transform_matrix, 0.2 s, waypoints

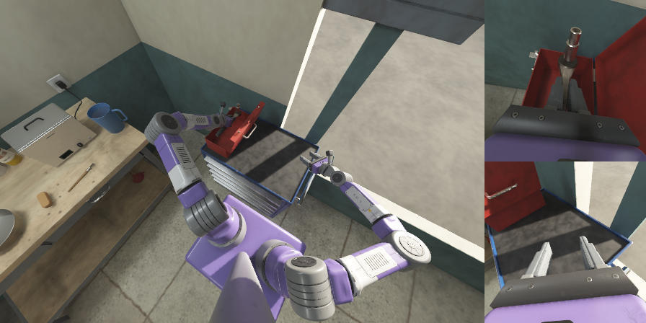R 570 -40 162, 46 74 -50, 85 -53 -1, 55. L 572 460 161, 79 0 -61, 0 -100 0, 15. Camera 22 34 954, 37 24 -90, 54 -84 0
right matrix: 0.268 0.849 0.456 0.570 0.420 -0.529 0.738 -0.040 0.867 -0.006 -0.498 0.162; gripper: 0.055
left matrix: 0.614 -0.002 0.789 0.572 0.000 -1.000 -0.003 0.460 0.789 0.002 -0.614 0.161; gripper: 0.015

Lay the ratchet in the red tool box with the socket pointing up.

right matrix: 0.268 0.849 0.456 0.570 0.420 -0.528 0.738 -0.040 0.867 -0.006 -0.498 0.163
left matrix: 0.619 0.001 0.785 0.580 0.004 -1.000 -0.002 0.461 0.785 0.005 -0.619 0.121; gripper: 0.000
